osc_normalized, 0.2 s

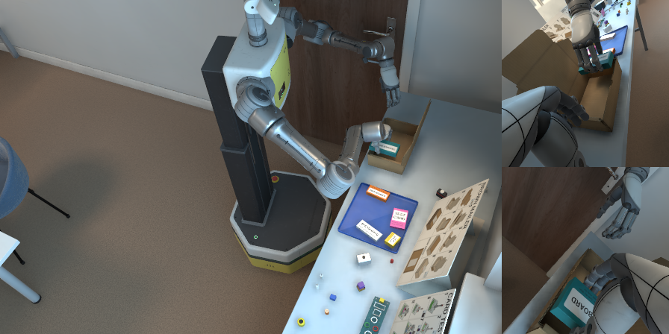R 508 45 884, 9 -3 -100, 14 99 -2, 54, tips 13 17 134, 25 87 135, 7 86 135, -11 86 131. L 498 298 916, 0 0 -100, -49 87 0, 75, tips 11 -5 134, 25 -96 136, 7 -97 135, -11 -97 131. Base. Camera 621 -1324 2587, -29 54 -79, 94 29 -15

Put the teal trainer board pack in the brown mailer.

[0.073, 0.272, -0.008, 0.000, 0.002, -0.049, 0.25, 0.000, 0.000, 0.000, 0.000, 0.000, 0.000, 0.001, -0.001, 0.006, 0.000, 0.000, 0.000, 0.000, 0.000, 0.000, 0.000, 0.000, 0.000, -0.45, 0.000, 0.000, 0.000, 0.000, 0.000, 0.000, 0.000, 0.000, 0.000, 0.000, 0.000, 0.000, 0.000, 0.000, 0.000]
